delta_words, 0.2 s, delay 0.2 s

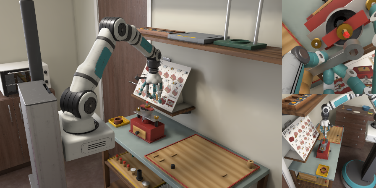R 73 542 1459, 0 100 0, 76 0 65, 13, tips 0 -16 146, 89 -29 145, 8 11 145, -9 11 145, -89 -29 145. Camera 818, 0 34 94, 100 0 0

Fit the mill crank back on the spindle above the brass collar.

R left 2 down 4 tipnear 2 ccw 1 tipright 1 close 13t500511494i500500500m499491495r502491496l500500500
